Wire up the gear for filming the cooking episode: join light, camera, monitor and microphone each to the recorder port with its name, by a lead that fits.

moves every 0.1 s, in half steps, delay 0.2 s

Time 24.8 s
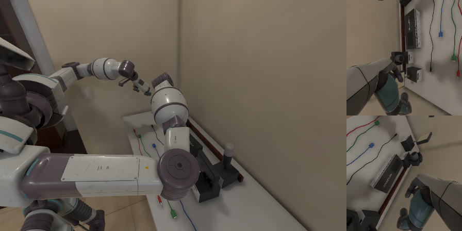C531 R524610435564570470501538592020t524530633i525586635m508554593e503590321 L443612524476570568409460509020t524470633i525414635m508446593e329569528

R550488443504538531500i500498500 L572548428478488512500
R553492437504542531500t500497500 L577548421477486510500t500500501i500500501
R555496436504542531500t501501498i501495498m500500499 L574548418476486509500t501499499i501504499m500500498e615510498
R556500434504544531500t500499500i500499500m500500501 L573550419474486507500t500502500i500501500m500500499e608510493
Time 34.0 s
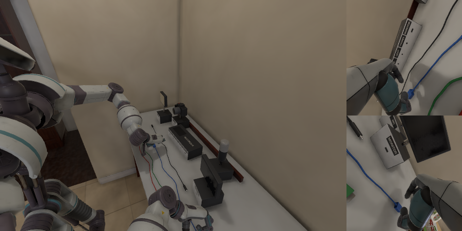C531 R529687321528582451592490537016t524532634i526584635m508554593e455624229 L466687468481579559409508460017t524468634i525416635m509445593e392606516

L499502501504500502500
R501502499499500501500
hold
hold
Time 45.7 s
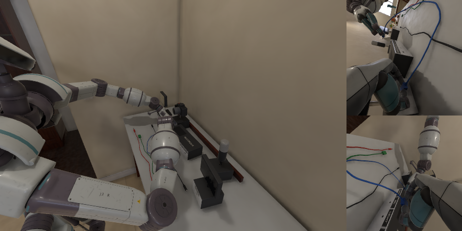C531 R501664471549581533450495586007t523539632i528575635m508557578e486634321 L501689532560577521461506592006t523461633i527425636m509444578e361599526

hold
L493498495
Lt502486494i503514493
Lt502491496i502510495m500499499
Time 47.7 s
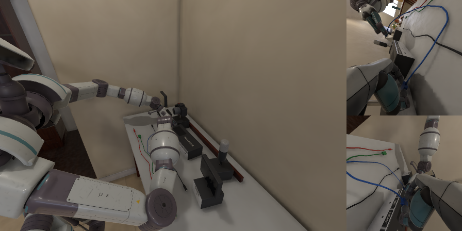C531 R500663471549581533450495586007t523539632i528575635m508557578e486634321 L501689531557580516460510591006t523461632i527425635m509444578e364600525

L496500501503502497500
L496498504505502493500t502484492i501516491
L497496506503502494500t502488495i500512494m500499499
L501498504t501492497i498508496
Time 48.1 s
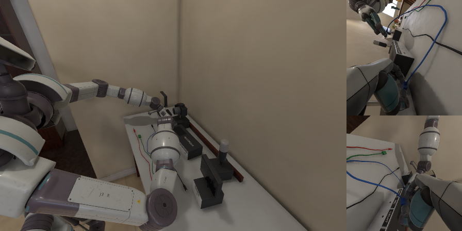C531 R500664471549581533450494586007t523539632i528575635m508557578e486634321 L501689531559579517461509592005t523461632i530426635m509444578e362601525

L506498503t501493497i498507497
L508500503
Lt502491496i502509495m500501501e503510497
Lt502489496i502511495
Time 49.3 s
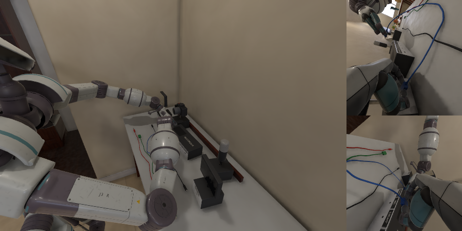C531 R500663471549581533450495586007t523539632i528575635m508557578e486634321 L502689532560578517461509592006t524461632i529426635m509444578e363602525

L518502508
L515502505
L513502505
hold
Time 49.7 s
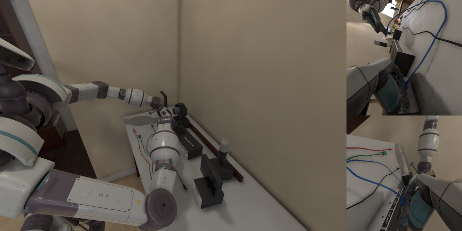C531 R500663471549581533450495586007t523539632i528575635m508557578e486634321 L503689533560578517461509592006t524461632i529426635m509444578e364603524

hold
L507500502t501488495i501511495
L503500500t500497499i500503499
L503500500t500501500i500499500
L503500500
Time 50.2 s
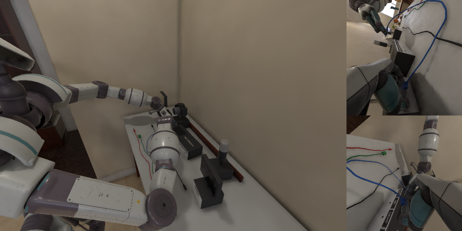C531 R500663471549581533450495586007t523539632i528575635m508557578e486634321 L503689533560578517461509592006t524461632i529426635m509444578e364603525

Lt500501500i500499500
Lt500501500i500499500
Lt500504500i500496500
Lt500506501i499493500m500501506
Li498494500m500501507
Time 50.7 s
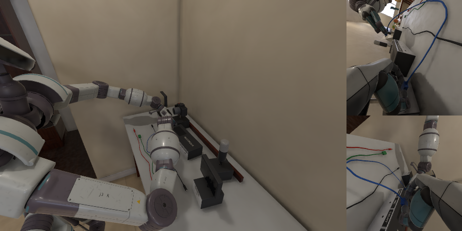C531 R500664471549581533450495586007t523539632i528575635m508557578e486634321 L503689533560578517461509592009t524463632i529423635m509444578e364603524

Lt500501501i498497500m500500513
Lt500498500i498500500m500500511
Li499500500m500499511
L500498500t500499500i499499500m499499508
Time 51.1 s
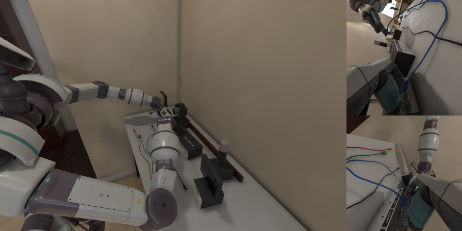C531 R500664471549581533450495586007t523539632i528575635m508557578e486634321 L503689533560578517461509592016t524468633i527417635m509446589e364603524

L496492498
R499500501 L492484494
R493502507499500499500 L482466484503500500500m500500499
R484506515 L477450472504502502500m500501498
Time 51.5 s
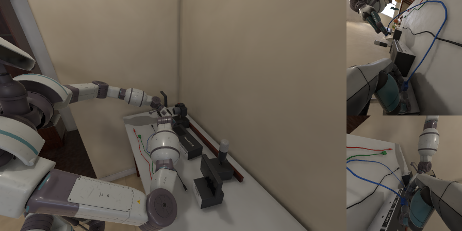C531 R500664471549581533450495586007t523539632i528575635m508557578e486634321 L503687532560578517462509592016t524467633i526416635m508445599e362602525

R463512531497500497500 L485436451511504503500m501501497e473444514
R446520547497500494500 L504432431517506506500m500501497
R434528564t503508497m500499501 L529440413518514508500
R433536569499504499500t503510497i501490495 L548458410515520511500m500500497
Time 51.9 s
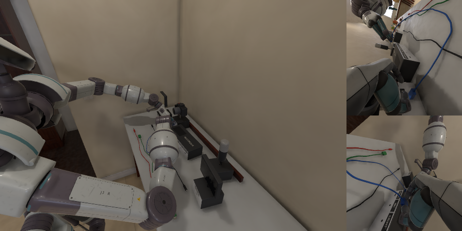C531 R495666476550581532450497586007t523539632i528575635m508557578e484636328 L500676525559578521463503593016t524467633i525416635m508446596e357591528

R446540574500506503500t502512496i501488494 L567474428512526510500e584488493
R463540575503506503500t502514495i502486493 L575484455508528509500e598498486
R489534565504504504500t502516493i503485491 L563494483504524507500
R508524550504502504500t503517492i504483490 L544496498500518506500
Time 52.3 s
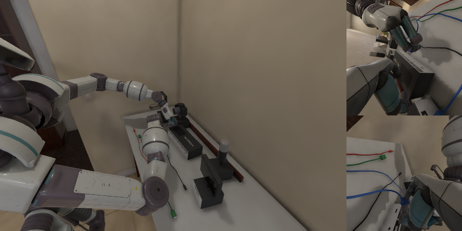C531 R483673491551581530452497588006t524539633i527574635m509556579e476642344 L510668508558579521478491597015t524467633i525416635m508446593e372589526

R519514529 L520500504
R516508515i502483490
R511502506t502515493i498485491
Rt501511495i497489494m500501499 L500498500
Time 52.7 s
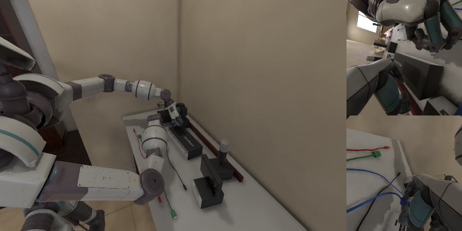C531 R485678500549581531453495588006t524539633i532574635m509556579e473641350 L518668507557581515489490599015t524467633i525416635m508446593e380590524

R501500499t501507497i499492496
Ri501493496
hold
hold
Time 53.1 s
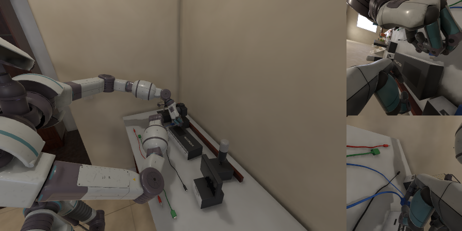C531 R486678500549581531453494588007t524538633i527574635m508557578e473641350 L518668507557581515489490599015t524467633i525416635m508446593e380590524

hold
R504508496500502500500 L500506500t500499500i500501500
R509516489 L500516500t500495500i501505500
R515526484500504500500 L501526499
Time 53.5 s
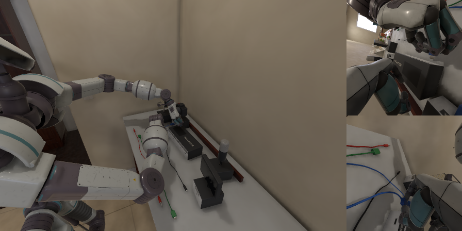C531 R486678500549581531453494588007t524538633i527574635m508557578e473642350 L518668507557581515489490599015t524467633i525416635m508446593e380590524

R516528482500504500500 L503530497i501505500
R518530481499504501500 L500532497i500505500
R518528481499504501500 L499530499499500501500t500499500i500505500
R515522486500504500500 L499522501t500499500i500505500
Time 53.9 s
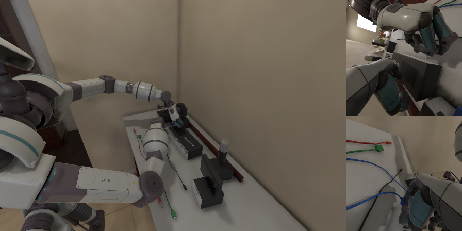C531 R489684497550581530456494590007t524538633i527574635m508557578e473644346 L518674506557581515489490599008t524462633i527422635m508446593e381594523

R512516492 L500518500t500497500i501505500e504504499
R509508498500502500500e504496499 L500516500t500496500i501505501e503502500
R507504502 L500518503t500496500e501504499
R508498506 L498518504500502500500t500496500i500504501e501504499
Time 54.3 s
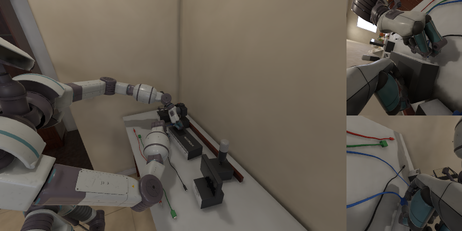C531 R492688494550582528458494591007t524538633i527574635m508557578e473645344 L518677506557581514489490599003t524460633i527428635m508446593e382595523

R508502509 Lt500496500i500505501e500504500
R509500510 Lt500496500
R510500507 Lt500496500i501504501
Lt500495499
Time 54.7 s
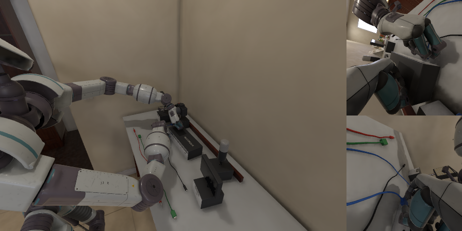C531 R493688494550582528458494591007t524538633i527574635m508557578e473644345 L518677505557581513489491599000t524455634i527431635m508446593e382595523

Lt500495500
Rt501509497i501491496m500499501 Lt500499499i500502499
Rt501511496i501489495 Lt501494496i501508496m500500497
Rt502514494i502487493 Lt502488492i503515492m500501496
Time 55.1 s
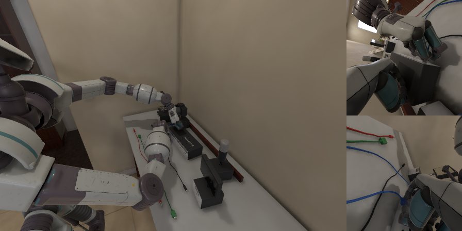C531 R493688494550582528458494591007t524538632i528574635m508557578e473644345 L518677505557581513489491599000t524450633i528432636m508446593e382595523

R501502504t502516493i502485492 Lt503484491i504519490m500500496
R500504506t502517492i503484491 L497516511503500500500t502490495i503514493m500500496
R501502504t502516493i503485492 Lt501495497i502509496m500500496
R501500501t502513495i503488494 Lt500499499i501505498m500500496
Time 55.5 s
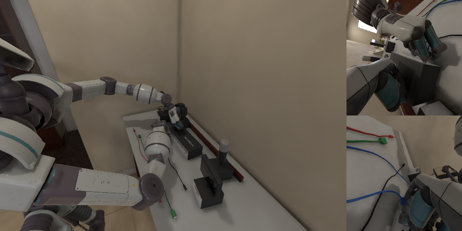C531 R493688495550582528458494591006t524538633i527574635m509556579e473644345 L519677505557581513489491599000t524447631i528433634m509446589e382595523

R503496500t502512495i502488494m500500499 Lt500504501i501500501m500500496
R504496499t501508497i501492496m500501499 L497518511t500504501m500500496
R506498503t501507497 Lm500499497
R505502506t501509497i502491496 Lt501498499i501505498m500499500
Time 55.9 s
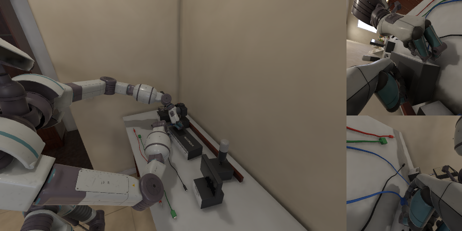C531 R493688494550582528458494591006t524539633i527575635m509556578e474644345 L518677505557581514489491599000t524450632i528432635m509446583e382595523

Rt501511496i502489495m500500501 Lt501491495i502512494m500499502
Rt501513495i502487494 Lt502484491i503517490m500500501
Rt502515494i503486493 Lt502488493i503515492m500499497
Rt502516493i503484492 Lt501493497i501510496
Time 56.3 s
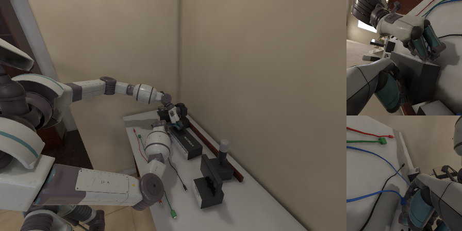C531 R493688494550582528458494591007t524539633i527575635m508556578e473644345 L519677505557581514489491599000t525448630i529434633m509445583e382595523

Rt502517492i503483491 Lt501498499i502505499m500500497
R503504503 Lt500502501i501501501m500499497
R500502500 Lt500505501i500499501m500499497
R496502498 Lt500504501i500499501m500500501
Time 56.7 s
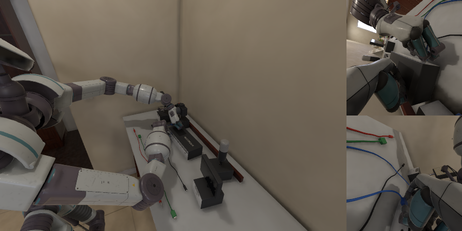C531 R493688494550582528458494591007t524539633i527575635m508556578e473644345 L518677506558581514489491599000t524448631i528433634m509445579e382595523

R490500495t502515493i503485492 Lm500501504
R490500495t502512495i502488494m500500499 Lt501495498i501506498m500502506
R493500498t501508497i501492496 Lt502487494i502512494m500501504
Rt501507497 Lt503484492i503516492m501500500
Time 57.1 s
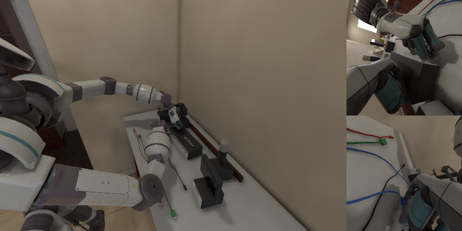C531 R492687493551582528458494591006t523539633i527575635m508556578e473645344 L518677506557581514489491599000t524452632i528432634m509445580e382595523

R500502503 Lt502488494i502514493m500499497
Rm500500501 Lt501493496i501509496m500500496
Lt501498498i501505498m500500497
Lt501502500i501500500m500499497
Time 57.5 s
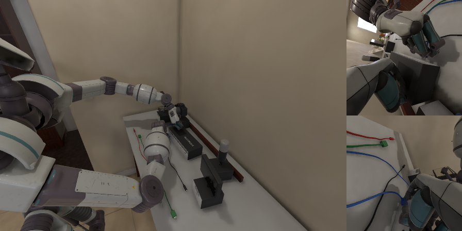C531 R491687493550582528458494591007t523539633i527575635m509556578e473645344 L518677506557581514489491599000t524448630i528434633m509445581e382595523

Lt500505502i499497502m500499497
Lm500500501
Lm500501504
R501504504 Lt501495498i501504499m500501506
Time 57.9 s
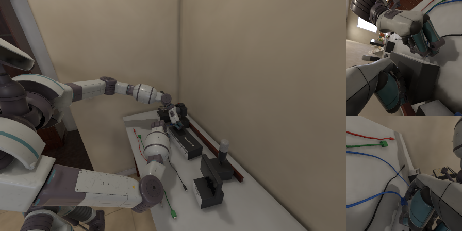C531 R491687493550582528458494591007t523538633i527575635m508556578e473645344 L518677506557581514489491599000t524452631i529433633m509444577e382595523

Lt502487493i502511495
R503504503 Lt503484491i503515492m500500501
Lt502488493i502513494m500499497
Lt501492496i501507497m500500496
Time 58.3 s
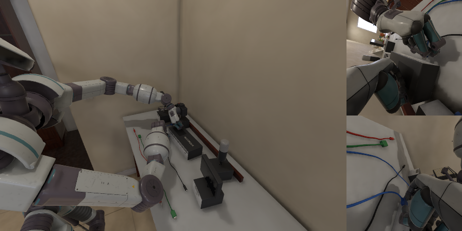C531 R491687493550582528458494591007t523538633i527575635m508556578e473645344 L519677506557581514489491599000t525449630i530435632m509445583e382595523

Lt501497498i501504499m500500497
R503504503501500499500 Lt501501500i501500501m500499497
R503510506504500496500 Lt500504501i499497503m500499497
R505510509506500495500 Lt500504501i500496503m500500501
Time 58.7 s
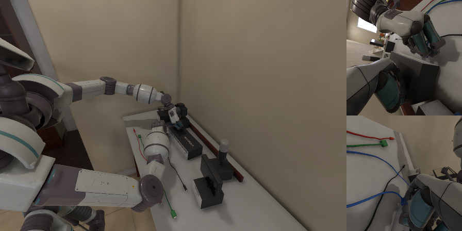C531 R492687493551581528458494591007t523538633i527575635m508556578e473645344 L518677506557581514489491599000t524450631i529435632m509445579e382595523

R508508512 Lm500501504
R511504509 Lt501496498i501503500m500501506
R510502507501498499500 Lt502488494i502510496
R511502506t501509497i502491496 Lt503483492i502514493m500500501
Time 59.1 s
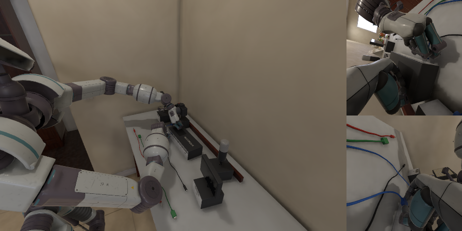C531 R493689495553579531458493591007t523538633i527574635m508556578e472646344 L518677506557581514489491599000t524454631i529433633m509445580e382595523

Rt501511496i502489495 Lt502486494i501512494m500499497
Rt501513495i502488494 Lt502492496i500506497m500500496
Rt501515494i502486493 Lt502497499i502503499m500500497
Rt501517493i503485492 Lt501501501i501499501m500499497
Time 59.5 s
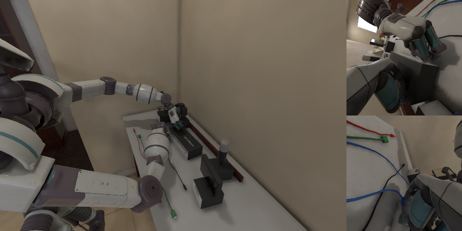C531 R493689495553579532457493590007t524538632i527574635m508556578e472646344 L518677506557581514489491599000t523449630i528436633m509444581e382595523

Rt501518492i503484491 Lt500505502i498495503m500499497
R504506504 Lm500500501
R503506506 Lm500501504
R503504503 Lt501497498i501500500m500501506
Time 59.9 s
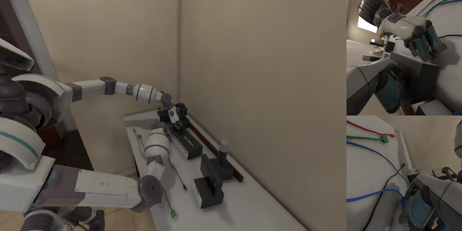C531 R493689495553579532457493590007t524538633i527574635m508556578e472646344 L518677506557581514489491599000t523452631i529435633m509444577e382595523

R507500499 Lt502489495i502507497
R509498498 Lt503483491i503512493m500500501
R509498498 Lt502488494i501509496m500500496
R507500502 Lt502494497i501505498m500500496
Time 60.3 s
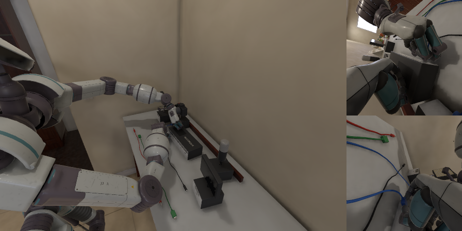C531 R493689495553579532457492590007t523538632i527574635m508556578e472646344 L519677506557581514489491599000t524450630i530436632m509445583e382595523

R507504505 Lt501498499i500501500m500500497
R507506505 Lt500503501i497496503m500499497
Lt500504502i498494504
Lm500500502
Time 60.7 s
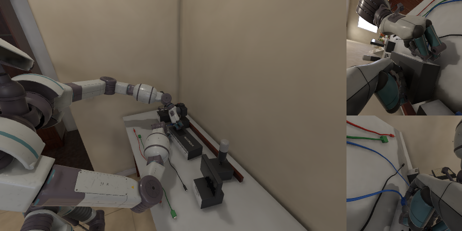C531 R493688495553579532457492590007t523538632i527574635m508556578e472646344 L517677506557581514489491599000t523451630i530436631m509445579e382595523

Lm500501505
Lt501497498i500498502m500501506
R503506506 Lt502489494i502504498
R500504503 Lt503484491i502510495m500500501
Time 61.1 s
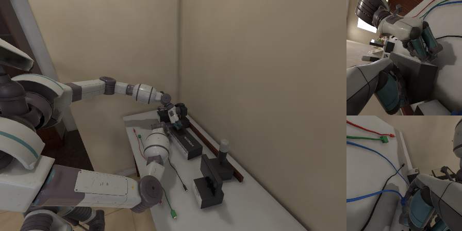C531 R493688495553579532457492590007t523538632i527574635m508556578e472646344 L517677506557581514489491599000t523454632i529436631m509445581e382595523

R494504500 Lt502489494i501507496m500500496
R492502497 Lt501494497i501503499m500500496
R492500497t502515493i503486492 Lt501499499i501499501m500500496
R494502497t501511496i502489495m500500499 Lt500504502i498494504m500499497
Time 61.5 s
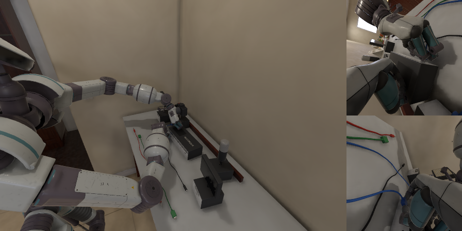C531 R493688495553579532457493590007t523538632i527574635m508556578e472646343 L519677506558581514489491599000t523450630i531436631m509445581e382594523

Rt501507497i501493496 Lt500505502i498493504
Li499493504m500500502
Lt500498499i500498502m500501505
Rm500500501 Lt502489495i502505499m500501505
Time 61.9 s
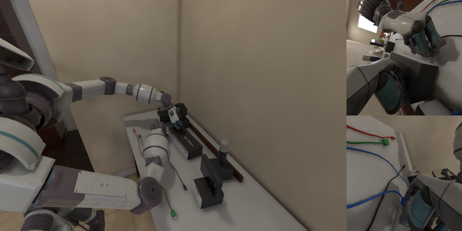C531 R491688494553579532457493590007t522538632i527574635m508556578e472647343 L518677507557581513489491599000t523454631i530435631m509444577e382595523

Lt503483491i502511495m500500502
Lt503486493m500499498
Lt502492496i501505498m500500496
R504500502506502497500 Lt502496499i502502500m500500497
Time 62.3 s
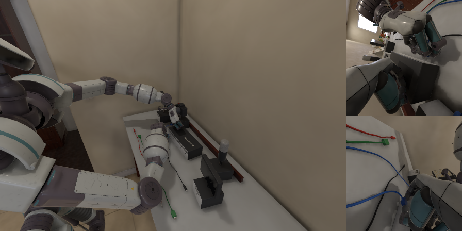C531 R491688494553579532457493590007t522538632i527575635m508556578e472647343 L518677506557581514489491599000t522451630i528436631m509445582e382595523

R507502502516502496500 Lt501508503i500491504m500501507
R507506502520502495500t502508497i502492496 Lt500505503i499494505m499501514
R506504503520502495500t502510496i502490495 Lt500503502
R503502503514502495500t502512495i502488494 Li499496504
